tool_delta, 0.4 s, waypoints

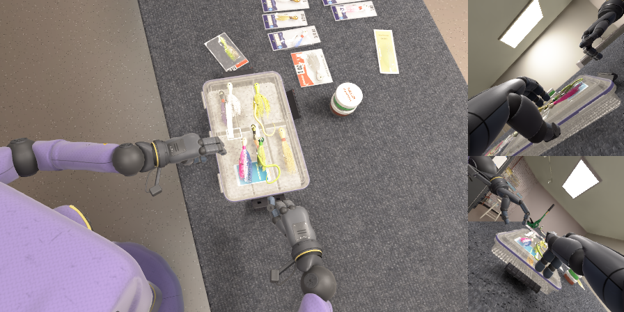R 167 921 200, -11 84 53, -17 -54 82, 0, tips 44 84 67, 26 40 106, 7 40 106. L -4 924 340, 61 76 20, -73 64 -24, 46, tips 17 -13 106, 26 -75 107, 7 -75 107. Camera 1000, 6 94 34, 100 -6 0

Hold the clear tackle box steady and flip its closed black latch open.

R500510447489500500500t500500500i500501500m500501500 L500470444500500499514t500511500i500496500m500496500
